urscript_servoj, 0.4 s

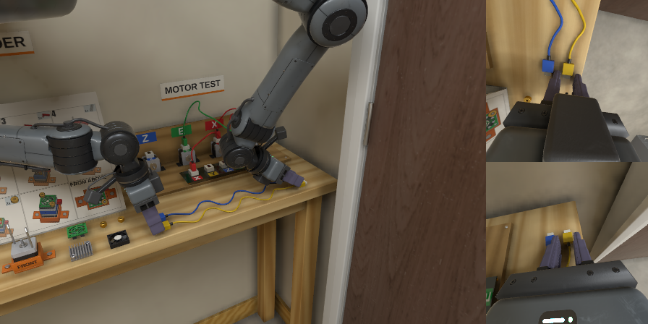R joints 50 52 -117 92 -10 -79 -23, 400 -445 29, 49 -64 -59, -79 -61 0, 27. L joints -1 2 -78 90 22 -76 3, 168 -148 21, 12 -17 -98, -80 -60 0, 27. Torso joints 746. Base. Camera -428 -457 479, 88 16 -44, 16 -99 -2
servoj([0.8803, 0.9021, -2.0382, 1.6132, -0.1777, -1.3740, -0.4048]) # right
rq_move(182) # right
servoj([-0.0105, 0.0367, -1.3679, 1.5728, 0.3782, -1.3293, 0.0602]) # left
rq_move(182) # left
set_torso([0.746])
set_base([0.000, 0.000, 0.0000])

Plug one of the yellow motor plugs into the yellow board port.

servoj([0.8839, 0.8760, -2.0633, 1.5434, -0.1585, -1.3384, -0.3991]) # right
servoj([-0.0182, 0.0367, -1.3597, 1.5556, 0.3716, -1.3071, 0.0605]) # left
